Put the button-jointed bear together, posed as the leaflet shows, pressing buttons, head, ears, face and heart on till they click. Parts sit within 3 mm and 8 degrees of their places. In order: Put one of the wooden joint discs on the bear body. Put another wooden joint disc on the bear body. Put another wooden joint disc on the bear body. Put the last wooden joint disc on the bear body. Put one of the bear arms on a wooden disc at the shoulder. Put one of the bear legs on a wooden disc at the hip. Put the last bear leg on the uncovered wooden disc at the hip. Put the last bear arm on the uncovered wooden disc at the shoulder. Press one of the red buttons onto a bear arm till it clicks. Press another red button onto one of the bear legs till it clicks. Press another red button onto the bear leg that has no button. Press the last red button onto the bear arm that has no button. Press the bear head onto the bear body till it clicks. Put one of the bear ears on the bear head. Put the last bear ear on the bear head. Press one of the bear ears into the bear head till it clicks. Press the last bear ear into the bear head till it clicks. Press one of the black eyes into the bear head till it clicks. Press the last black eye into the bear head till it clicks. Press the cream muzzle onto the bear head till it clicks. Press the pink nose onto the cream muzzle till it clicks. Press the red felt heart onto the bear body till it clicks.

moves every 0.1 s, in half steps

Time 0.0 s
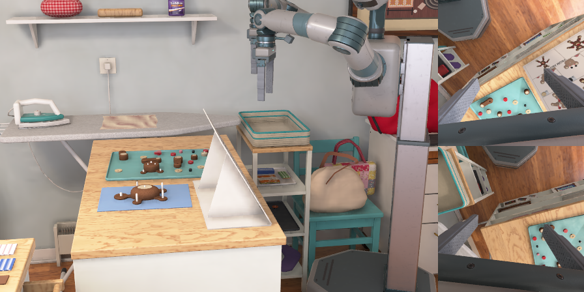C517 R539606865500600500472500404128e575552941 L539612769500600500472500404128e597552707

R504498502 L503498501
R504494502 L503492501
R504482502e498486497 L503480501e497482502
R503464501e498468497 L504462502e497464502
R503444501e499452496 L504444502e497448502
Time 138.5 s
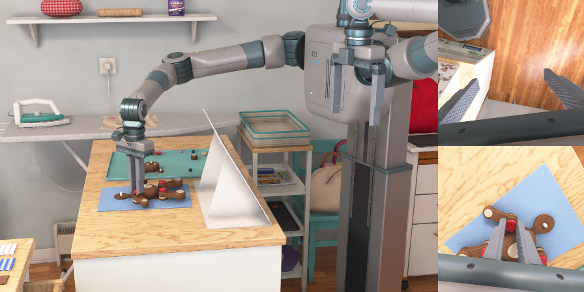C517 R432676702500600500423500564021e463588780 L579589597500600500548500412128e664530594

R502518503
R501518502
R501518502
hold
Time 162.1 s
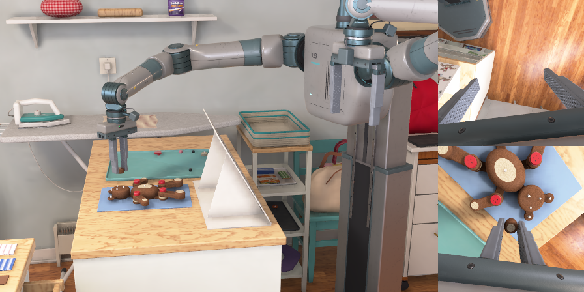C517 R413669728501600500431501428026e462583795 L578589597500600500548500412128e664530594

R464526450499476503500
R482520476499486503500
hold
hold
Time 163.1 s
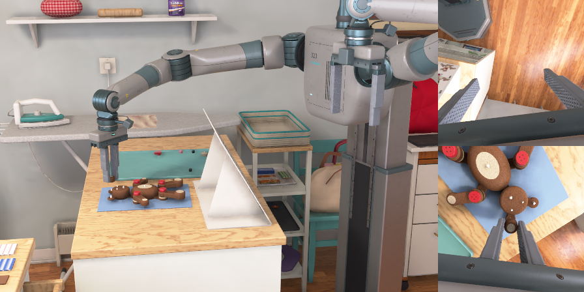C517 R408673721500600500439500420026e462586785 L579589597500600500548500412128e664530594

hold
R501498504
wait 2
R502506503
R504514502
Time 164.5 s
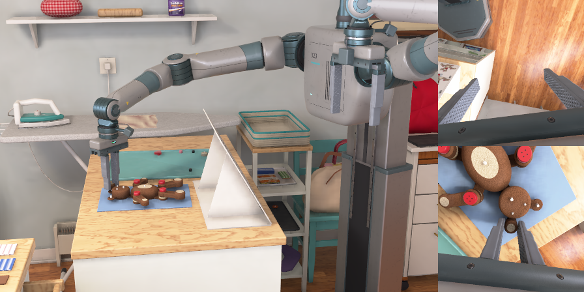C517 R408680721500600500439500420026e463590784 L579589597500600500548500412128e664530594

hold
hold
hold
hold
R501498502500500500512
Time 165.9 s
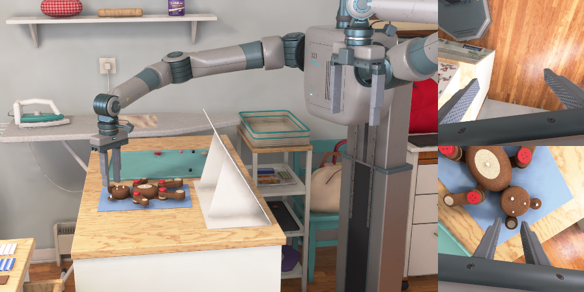C517 R409675721500600500439500421038e462588785 L579590597500600500548500412128e664530594

R520458559496514493500
R536464586492520491500
R550470606491526490500e511480635
R562476613488528489500e518484642
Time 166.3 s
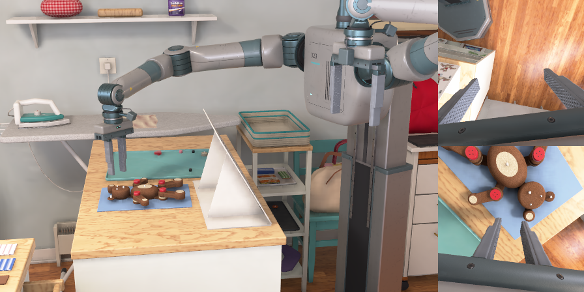C517 R413669733503600496432500427038e462584802 L579590597500600500548500412128e664530594

R572482611488528489500e527488641
R580486605488528489500e536494640
R590490598488528489500e546494640
R597492591488528489500
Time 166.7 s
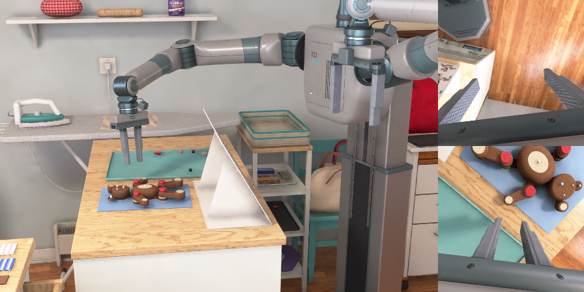C517 R426667751507599489420499439038e468582827 L579590597500600500548500412128e664530594

R606494583488528489500
R612496574488528489500
R617500563486528490500
R622502553484528491500
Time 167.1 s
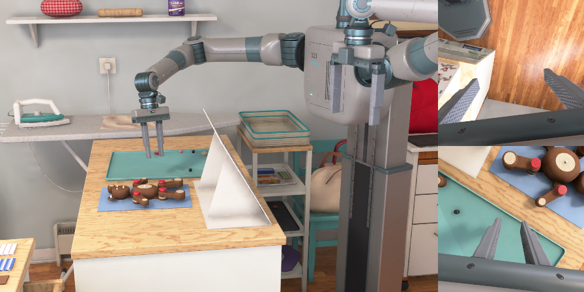C517 R443666764510598480412499453038e479581849 L579589597500600500548500412128e664530594

R627506542484528491500
R631506533484528491500
R633510522486528493500
R633514512486530493500
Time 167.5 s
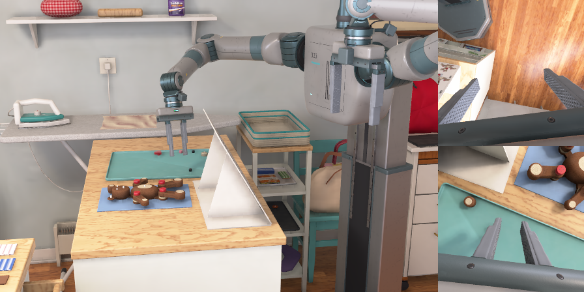C517 R465667770509595470405499469038e493581865 L579589597500600500548500412128e663530594

R628518501484530494500
R621522493484528494500
R601524490485524496500
R574526489489518498500
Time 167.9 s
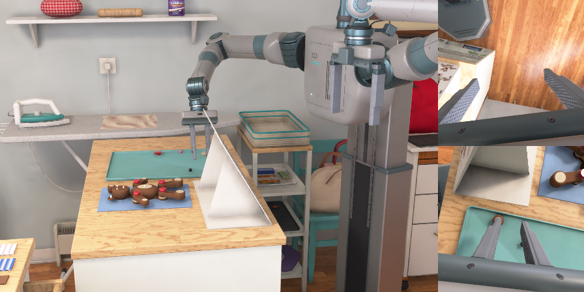C517 R485671770505592461401500485038e502581874 L579589597500600500548500412128e663530594

R545522491492512498500
R523514494
hold
hold
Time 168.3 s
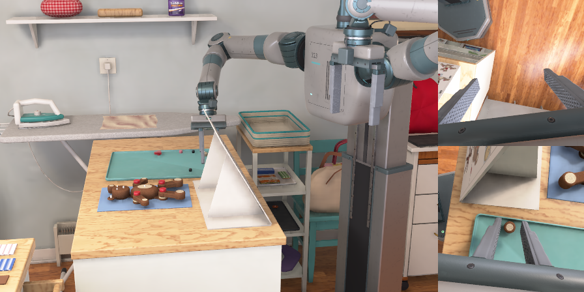C517 R490674769504591458400500491038e503582875 L578589597500600500548500412128e663530594

hold
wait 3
R502500499
hold
hold
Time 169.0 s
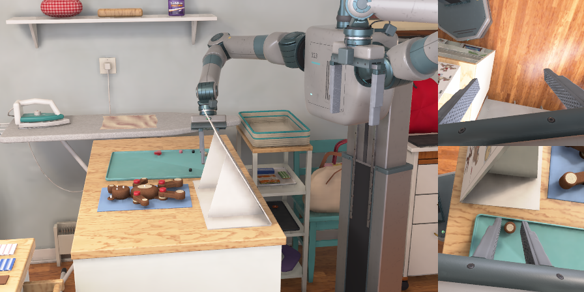C517 R490674769504591458400500491038e503582875 L579589597500600500548500412128e663530594

R500498500
hold
hold
R503508501
R503520501
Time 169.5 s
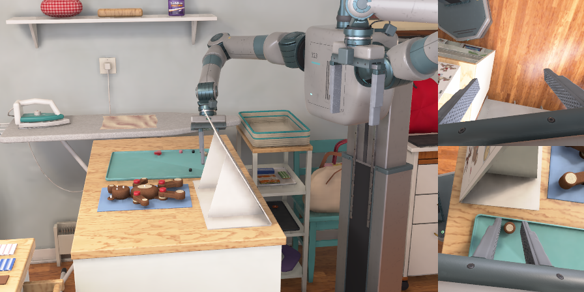C517 R490675768504591458400500490038e503582874 L579589597500600500548500412128e663530594

R503532501e487508487
R501538502e484504487
R501536502e486508486
R501532502
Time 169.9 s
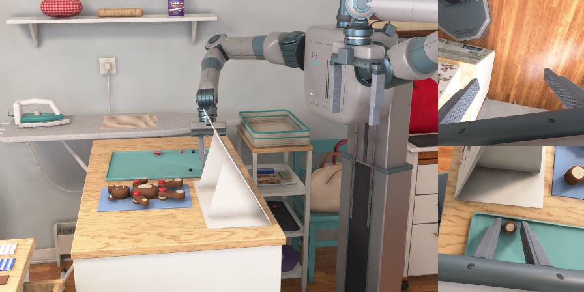C517 R490681768504591458400500490038e501583873 L578589597500600500548500412128e663530594

R503520501
hold
R501502502
hold
hold
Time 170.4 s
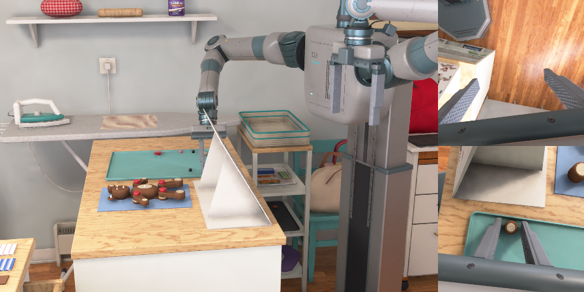C517 R490683768504590458400500490038e500584872 L579589597500600500548500412128e663530594

R501498502500500500497
R501498502500500500496
hold
R503498501500500500497
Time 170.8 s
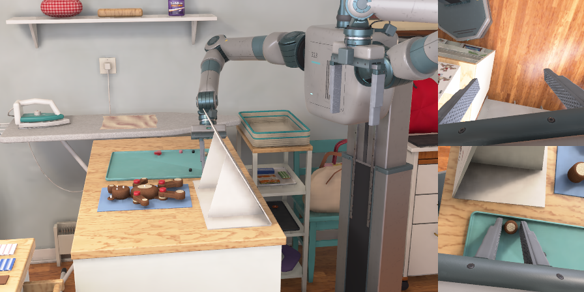C517 R490683768504590458400500490031e500584872 L579589597500600500548500412128e663530594

hold
R503500501500500500497
hold
R501500502500500500497
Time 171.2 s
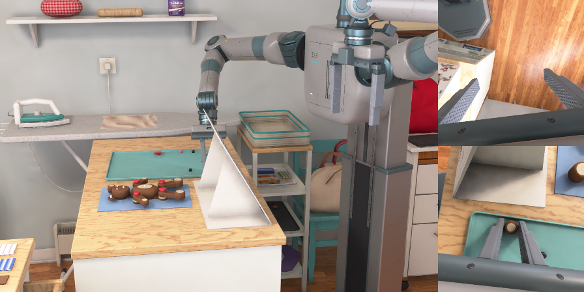C517 R490683768504591458400500490026e500584872 L579589597500600500548500412128e663530594

hold
hold
R501484502
R498468501500502500500
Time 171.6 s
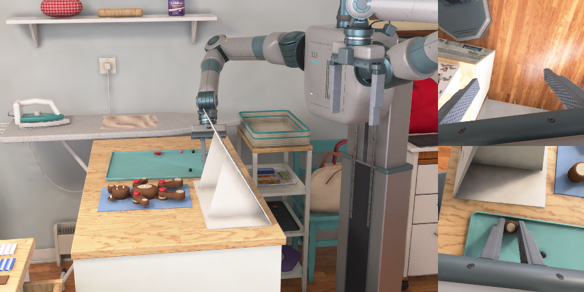C517 R490682769504591458400500490026e500584872 L578589597500600500548500412128e663530594

R479456502500504500500
R454454500500508500500
R420456496500514500500
R392460491500520500500
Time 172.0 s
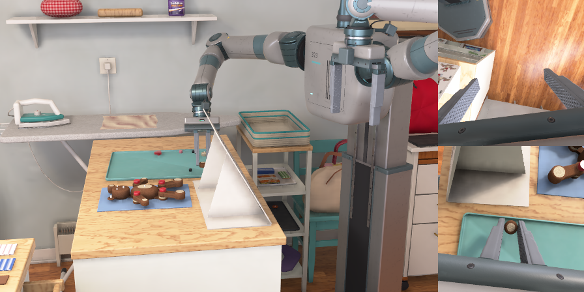C517 R481675768502591458400500496026e501582873 L579589597500600500548500412128e663530594

R375464483500524500500
R368468473500526500500
R368474466501526502500e445504448
R371476455499526503500e441504441
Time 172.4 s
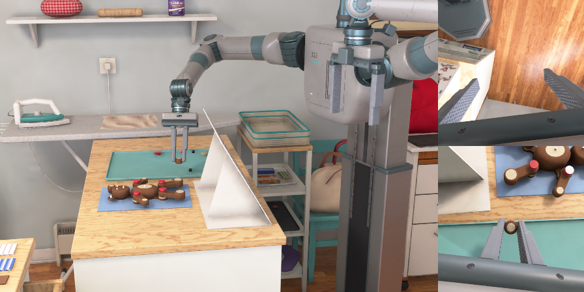C517 R459670764496591458401501511026e495582867 L578589597500600500548500412128e663530594

R374478445499526503500e436506430
R379482435499526503500e434508424
R385484426499526503500e431512412
R389486418501526502500e432512406
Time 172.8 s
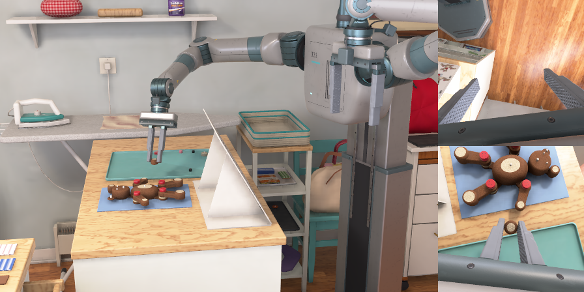C517 R439668752490591459403501525026e484583855 L578589597500600500548500412128e663530594

R398488409501526502500e432512396
R404490401501526502500e435508389
R414494394499526503500e440508386
R422498388499526503500
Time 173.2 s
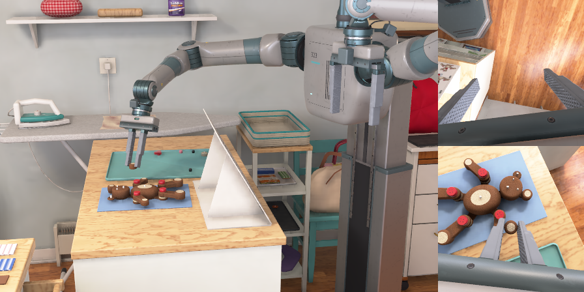C517 R422667735484591461408501540026e473585837 L578589597500600500548500412128e664530594

R432502382499526503500
R442504378499528503500
R453510380499528503500
R465516386499526503500
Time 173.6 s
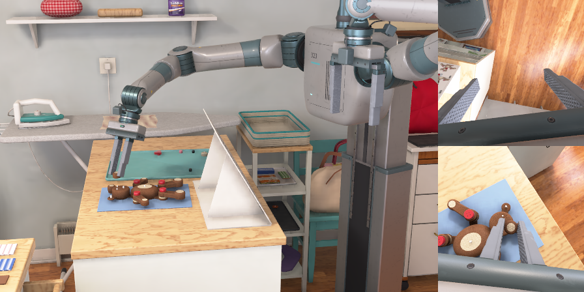C517 R412668715478591464415501553026e465587816 L578589597500600500548500412128e664530594

R477522412499520503500
R488524438499514503500
R494518470498510501500
R499510488
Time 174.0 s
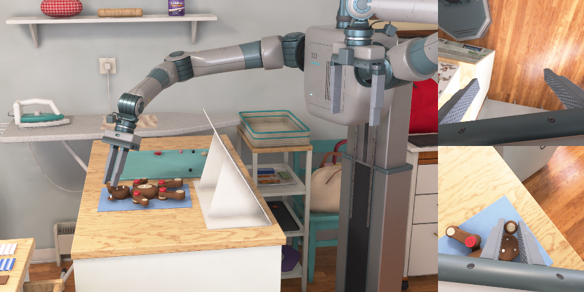C517 R410671705475591466420500560026e463590803 L579590597500600500548500412128e664530594

R502502499500502500500
R503500501
hold
hold
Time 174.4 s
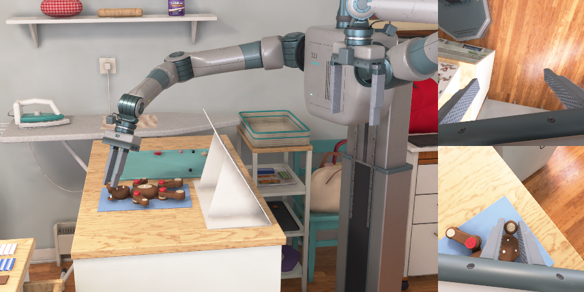C517 R410672704475591466421500561026e463590802 L579589597500600500548500412128e664530594

R501506502
R499512503
R499520503
R499522503
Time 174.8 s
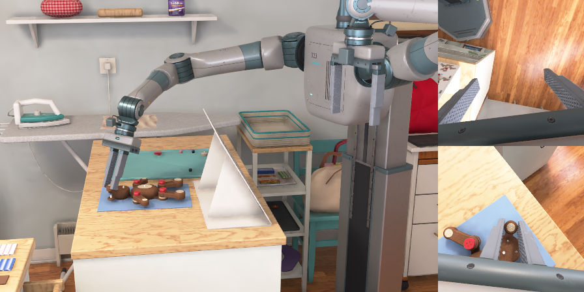C517 R410674704475591467420500561026e463592801 L579589597500600500548500412128e664530594

R501522502
R501518502
R501516502
R502514503
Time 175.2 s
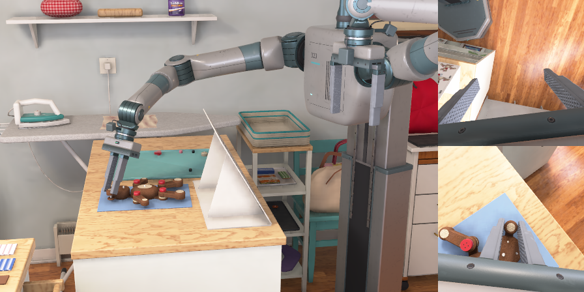C517 R409678704475591467421500561026e464594801 L579589597500600500548500412128e664530594

R502512503
R502510503
hold
hold
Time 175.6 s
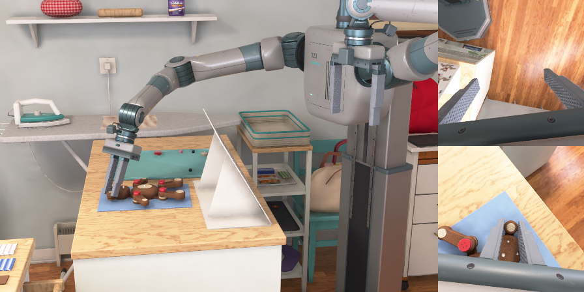C517 R410680704475591467421500561026e464595800 L579589597500600500548500412128e664530594

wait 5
R501496502
hold
hold
hold
R502498503500500500509
hold
hold
hold
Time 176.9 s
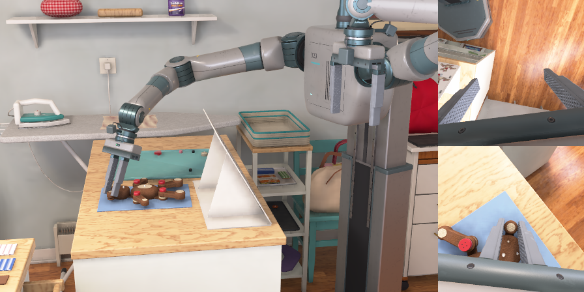C517 R410679704475591467421500561026e464595801 L579589597500600500548500412128e664530594

R501498502
hold
R501494502
R501474502e498480501
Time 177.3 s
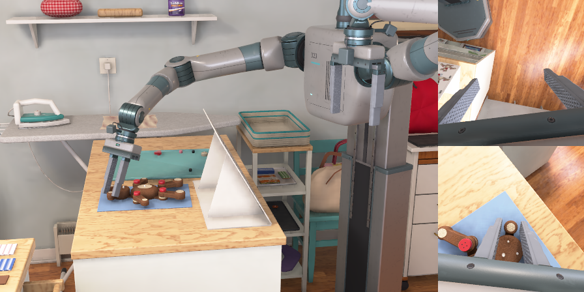C517 R410679704475591467420500561035e464595800 L579589597500600500548500412128e664530594

R503454505498500501500
R518444524497496502500
R537448545495492503500
R556454566492488506500
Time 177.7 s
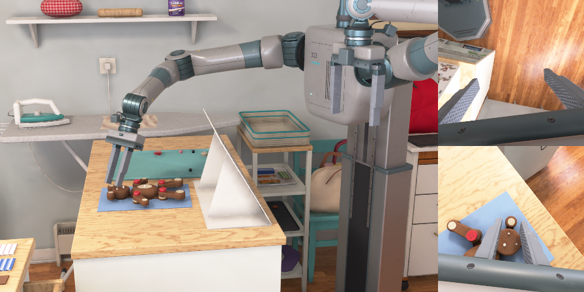C517 R413671708474590464419500559035e464590807 L579590597500600500548500412128e664530594

R568460580490484507500
R573466583488480508500
R570474578486480507500
R556486561487482506500
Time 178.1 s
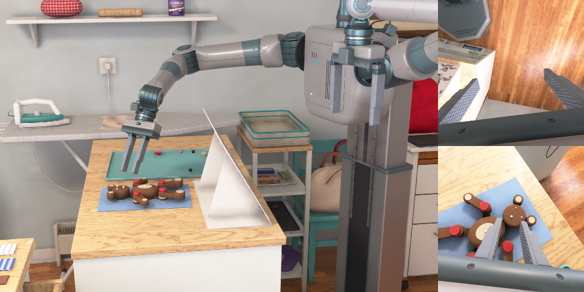C517 R424665722474586455413499550035e469588828 L579589597500600500548500412128e664530594

R539496544491488504500
R523500523496492501500
R512502511
hold
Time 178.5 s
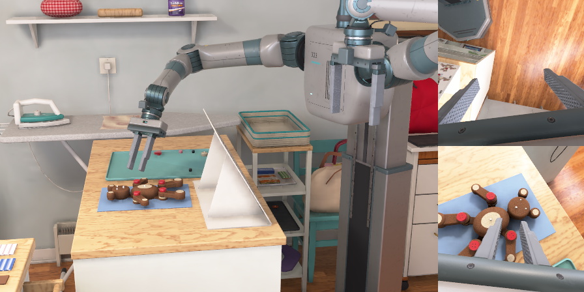C517 R428665726475584452411500546035e473588836 L579589597500600500548500412128e664530594

hold
hold
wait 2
L504500499500498500500
L504502495501494502500
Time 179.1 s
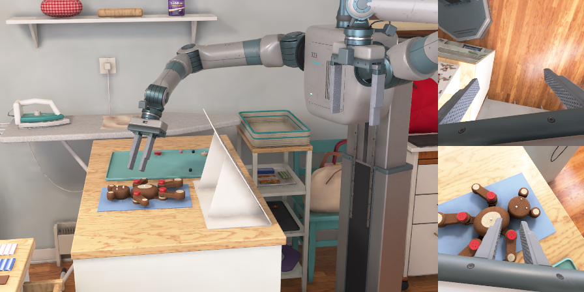C517 R428665726475584452411500546035e473588836 L579590597500600500549500413128e664530594

L508504490502490503500
L509506484503486505500e512512499
L512510482505482504500e514514500
L513514479506478506500e517518500
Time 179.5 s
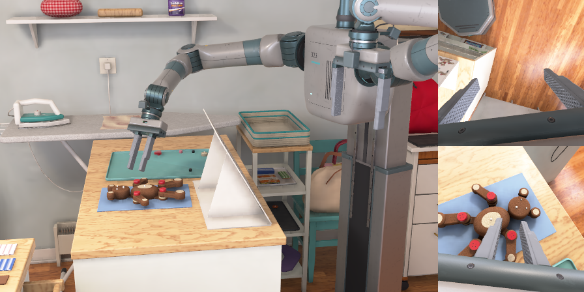C517 R428665726475584452411500546035e473588836 L580591594498600503556504417128e666533594

L512518475506474506500e519528497
L513520472507470507500e522532497
L513526469509468506500e521536495
L513530469510466508500e521542495
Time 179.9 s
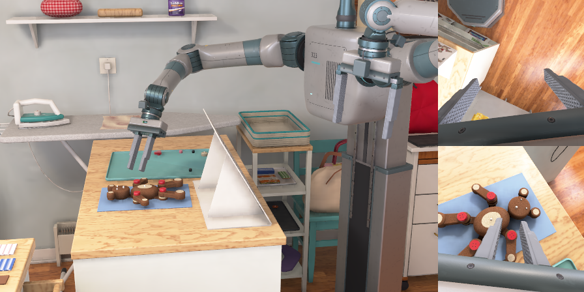C517 R428665726475584452411500546035e473588836 L582595589493600507569510429128e670539593

L512536468512464507500e520546494
L511540466513462505500e519552492
L508546468516460506500e516556492
L503554469516460506500e513560491
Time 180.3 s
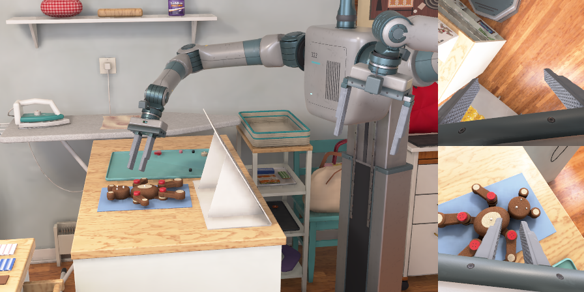C517 R428665726475584452411500546035e473588836 L583602583487598513583519447128e674548592

L500560471518460505500e508562490
L495564475518460502500e501568487
L488568479520460501500e494576484
L479572483520460501500e485582481
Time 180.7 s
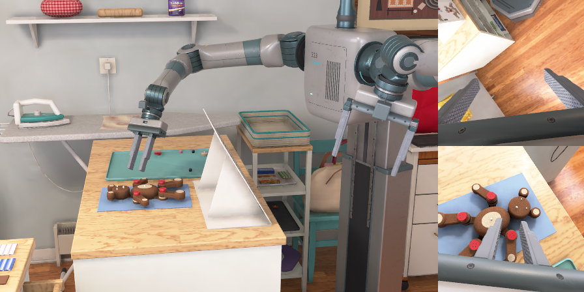C517 R428665726475584452411500546035e473588836 L581614578481596521592525471128e675559590

L472574487521460498500e478584481
Re498494497 L466578492519462497500e467584479
Re495494496 L456578496521464495500e459582479
L448578501520466494500e451578477
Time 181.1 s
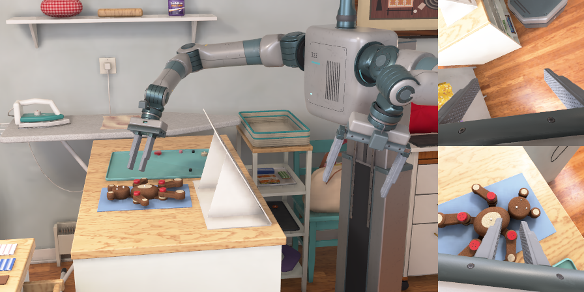C517 R428665726475584452411500546035e473587836 L576627576477593528597525495128e671572587

L438576505519468492500e438576476
L430576511518470490500e428568476
L427570513514472488500e425558478
L424562515511474488500e421542479
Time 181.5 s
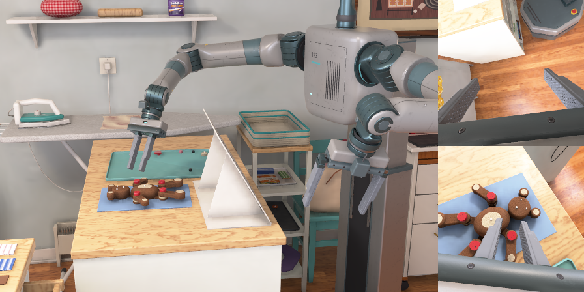C517 R428665726475584452411500546035e473587836 L564640578477591534597519514128e661583584

L422558516510476486500e417538481
L422550516507478486500e413526482
L422546516503478483500e410518484
L424538515499480484500e408508485
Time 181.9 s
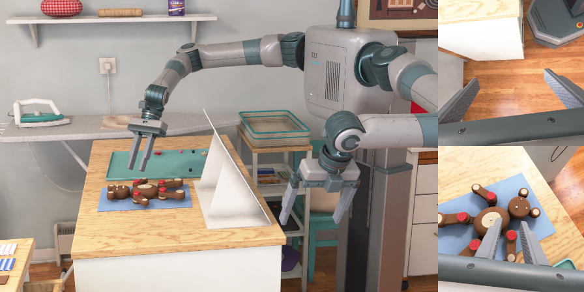C517 R428665726475584452411500546035e473587836 L550649580481592535596509528128e647588581

L425532514496480483500e407502488
L427526510494482484500e408490489
L431520505492482484500e408484492
L436512502490482485500e412478494
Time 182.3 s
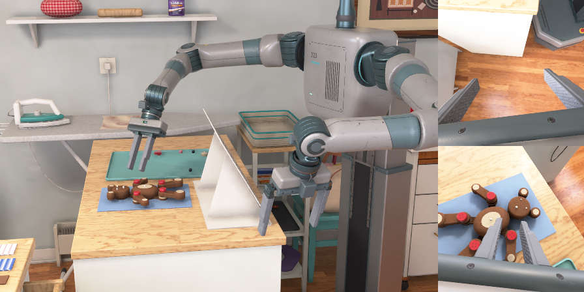C517 R428665726475584452411500546035e473587836 L538654581487594531592500538128e632587579

L440506497487484485500e414474498
L445502494486484486500e418470500
L450496490484484487500e426464501
L456492484482484488500e427460503
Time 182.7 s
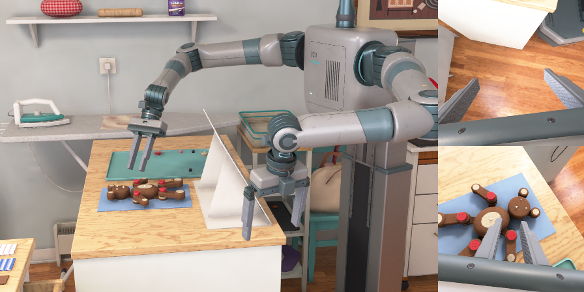C517 R428666726475584452411500546035e473587836 L528654580493597523588495547128e619582578

L461488481482486491500e433460504
Re498500497 L464484479482486491500e441460506
L469482480481488493500e448460506
L473480477481488493500e453460510
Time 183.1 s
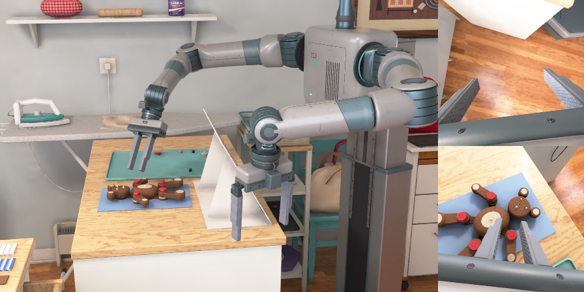C517 R428665726475584452411500546035e473587836 L522652576497599512584496554128e609575579

L477478477484488494500e458464509
L481480479485490496500e462470508
L485482481488492496500e467478508
L488484486489494498500e471476507
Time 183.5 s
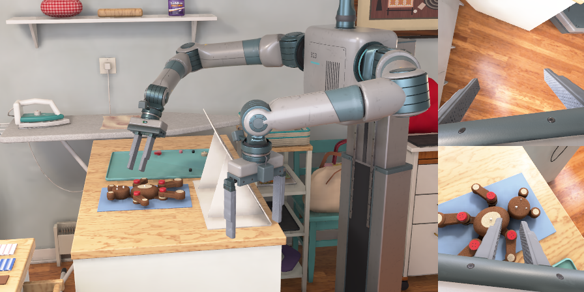C517 R428665726475584452411500546035e473586836 L518649573499600504581498559128e604569580

L492486488492494498500
L494488492494496499500
hold
L501494497497500499500
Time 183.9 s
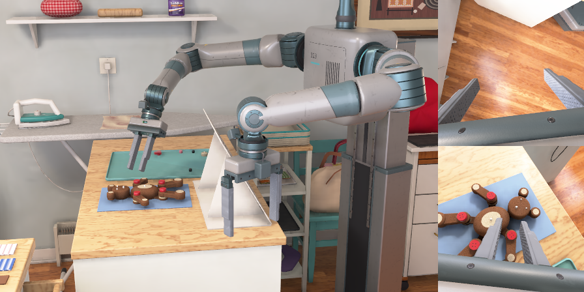C517 R428665726475584452411500546035e473587836 L517648571500600501579499561128e601567581

L502498499
hold
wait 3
L504496502
L505496504
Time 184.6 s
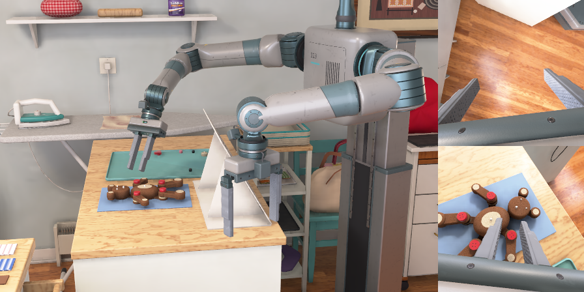C517 R428665726475584452411500546035e473587836 L517648571500600500579500561128e601567581

hold
hold
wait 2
R502498499
R502498496 B500500499
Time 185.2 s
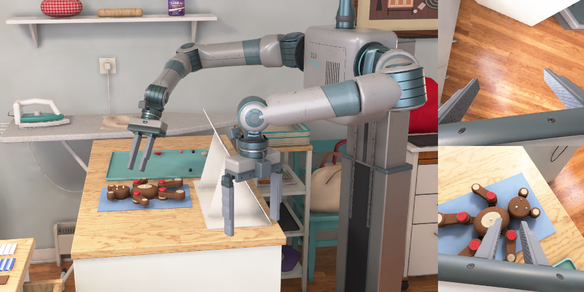C517 R428665726475584452411500546035e473587836 L517648571500600500579500561128e602567581

R504498492498498501500 B500500497
R504498488 B500500495
R503498483500496500500 B500500494
R504498478 B500499493
